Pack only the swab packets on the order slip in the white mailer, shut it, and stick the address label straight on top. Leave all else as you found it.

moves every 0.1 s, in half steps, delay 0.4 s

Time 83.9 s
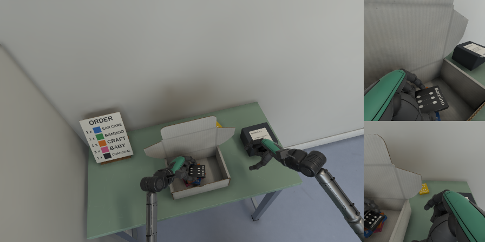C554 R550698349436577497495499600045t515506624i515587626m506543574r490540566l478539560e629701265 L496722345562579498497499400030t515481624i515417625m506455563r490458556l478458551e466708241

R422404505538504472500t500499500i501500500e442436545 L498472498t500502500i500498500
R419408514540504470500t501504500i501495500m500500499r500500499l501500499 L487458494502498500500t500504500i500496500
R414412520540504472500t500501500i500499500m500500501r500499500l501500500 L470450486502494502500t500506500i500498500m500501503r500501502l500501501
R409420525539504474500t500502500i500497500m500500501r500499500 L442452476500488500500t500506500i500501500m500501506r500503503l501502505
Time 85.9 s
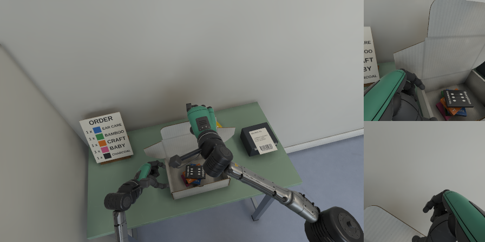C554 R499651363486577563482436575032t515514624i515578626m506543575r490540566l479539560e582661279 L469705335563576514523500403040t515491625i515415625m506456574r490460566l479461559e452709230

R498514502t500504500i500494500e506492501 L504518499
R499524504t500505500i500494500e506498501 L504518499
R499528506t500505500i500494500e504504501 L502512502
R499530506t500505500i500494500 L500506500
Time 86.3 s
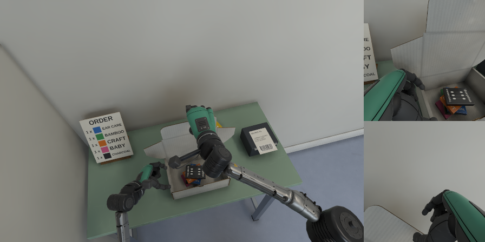C554 R499652362485577563482436574023t515520625i515572626m506543575r490540566l479539560e583660279 L470709335563576514523500403040t515491625i515415625m506456574r490460566l479461559e453710229

R499530506t500505500i500494500 L500506500
R499522504t500505500i500494500
R498516502t500505500i501493500
Rt500505500i501493500 Lt498500500
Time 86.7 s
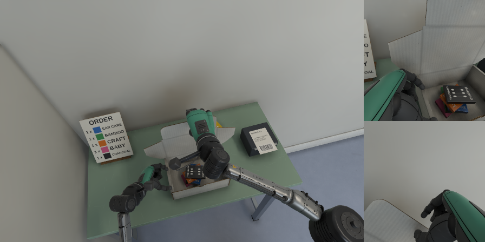C554 R498657364485577563482436575014t515525625i516564626m506543575r490540566l479539560e584659279 L470712335563576514523500403040t515491625i515415625m506456574r490460566l479461559e454711228

R500502500t500505500i501493500
Rt500502500i501496499 Lt497500500
Rt501510497i502488495m500500498r500500498l500500499
R500502500t502519493i503481492m500500497r500500497l500500497
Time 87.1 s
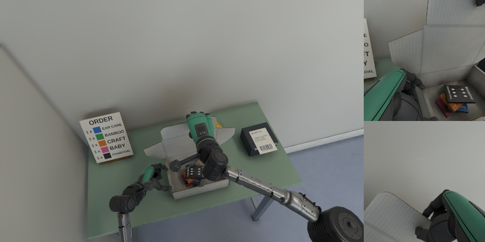C554 R498662364485577563482436575004t515531625i516557626m506543575r490540566l479539560e584662279 L470712335563576514523500403040t517491625i515415625m506456574r490460566l479461559e454711228

R500504500t502526490i503479490m500500497r500500497 Lt497501499
R500504498t502527490i503484492m500500497r500500497l501500497
R502502498i502488493m500500497r500500497
R502498498m500500497r500500497l501500498 Lt496501500
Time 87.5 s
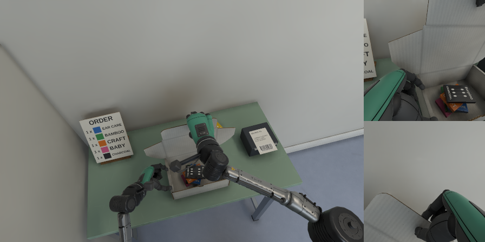C554 R498661364485577563483436575003t515530625i517552626m506544574r490540565l479539559e584662279 L470712335563576514523500403040t516491625i515415625m506456574r490460566l479461559e454711228

Rt502522491m500500497r500500497l500500498
hold
Rt501520492i500485493m500500497r500501497l500500498
Lt496500500
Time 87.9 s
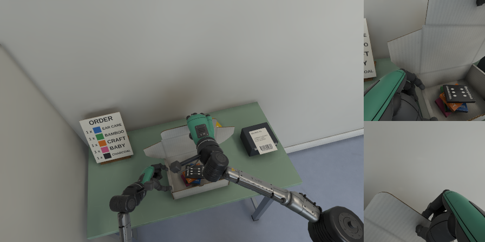C554 R498662363485577562482436575000t516534624i519549624m506544570r490540562l479539556e585662279 L470712335563576514523499403041t516491624i515415625m506456574r490460566l479461559e454712228

Rm500500497l500501498
Lt495500500
R502500500502500502500t503520492m500501498r499501499
R504500497506500501500 L500504498
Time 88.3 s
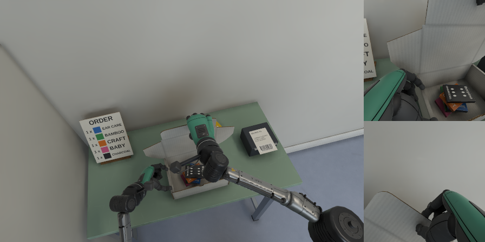C554 R498662363485577562482436575000t516535624i518550624m506544566r490540558l479540553e585662279 L470712336563576514523500403041t516492624i515415625m506456574r490460566l479461559e454712228

R503502493514500502500m500501499r500501499l500501499 L500506498
R505502489523500505500
R506504485529500508500 L500508500t494502500
R506506483536500509500i503486494r500502499e529528504
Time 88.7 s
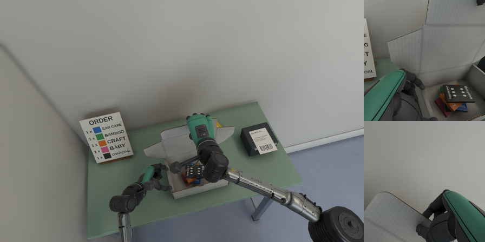C554 R498662363485576563483436574000t515535624i517550624m506544564r490541557l479540552e585662279 L470712335563576514523500403040t516491624i515415625m506456574r490460566l479461559e454712228

R506508483538500511500e527528502
R506510483538500511500e520530501
R505510481540500510500 Lt493503499
R505512481540500508500
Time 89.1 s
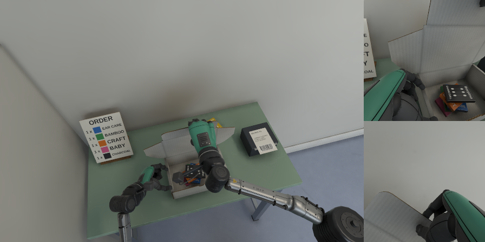C554 R499662361483564575485423562000t516534624i517550624m506545563r490542556l478541551e589667280 L470712335563576514523500403039t516490625i515415625m506456574r490460566l479461559e454712228

R505514481538500509500 Li499500500
R505516481536500509500 Lt496502499
R505518479529500508500
R505520479523500505500 Lt497502500
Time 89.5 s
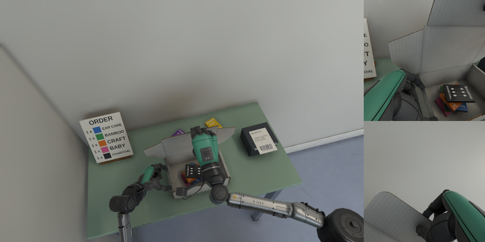C554 R500663357479540589491408539000t516534624i517551625m506545563r490543556l478541551e594673280 L470712335563576514523500403040t516491624i515415625m506456574r490460566l479461559e454712228

R505524479
R506528483e506510499 Lt498502500
R504532487e504508497
R501534494i503484492e501512496 Lt499503500
